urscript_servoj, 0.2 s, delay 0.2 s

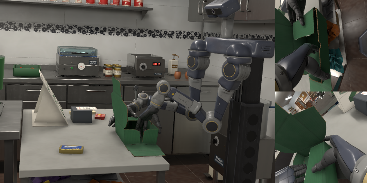R joints 71 9 -59 93 69 -59 22, 512 -133 78, 16 95 -28, 95 -22 -21, 96, tips 15 -14 122, 22 109 123, 4 126 121, -16 133 109, -34 114 95. L joints -64 26 41 100 -19 -99 -46, 418 33 42, 1 45 -89, -54 75 37, 93, tips 16 8 123, 24 -93 127, 3 -107 126, -13 -107 122, -28 -104 102. Torso joints 605. Base. Camera 1004 1802 544, -27 -95 -16, -96 27 5
servoj([1.2359, 0.1584, -1.0264, 1.6172, 1.2035, -1.0271, 0.3851]) # right
rq_move(0) # right
set_thumb([0.015, -0.014, 0.122]) # right
set_index([0.022, 0.109, 0.123]) # right
set_middle([0.004, 0.126, 0.121]) # right
set_ring([-0.016, 0.133, 0.109]) # right
set_little([-0.034, 0.114, 0.095]) # right
servoj([-1.1090, 0.4575, 0.7100, 1.7527, -0.3391, -1.7273, -0.8004]) # left
rq_move(8) # left
set_thumb([0.016, 0.008, 0.123]) # left
set_index([0.024, -0.093, 0.127]) # left
set_middle([0.003, -0.107, 0.126]) # left
set_ring([-0.013, -0.107, 0.122]) # left
set_little([-0.028, -0.104, 0.102]) # left
set_torso([0.605])
set_base([0.000, 0.000, 0.0000])

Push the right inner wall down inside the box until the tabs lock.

servoj([1.2338, 0.1602, -1.0256, 1.6073, 1.2121, -1.0281, 0.3671]) # right
rq_move(1) # right
set_thumb([0.011, -0.012, 0.122]) # right
set_index([0.022, 0.107, 0.124]) # right
set_little([-0.035, 0.118, 0.091]) # right
servoj([-1.1445, 0.4442, 0.6681, 1.9527, -0.2754, -1.7434, -0.8147]) # left
rq_move(0) # left
set_thumb([0.015, 0.012, 0.124]) # left
set_index([0.021, -0.105, 0.124]) # left
set_middle([0.004, -0.107, 0.126]) # left
set_ring([-0.012, -0.107, 0.122]) # left
set_base([0.000, 0.000, -0.0002])
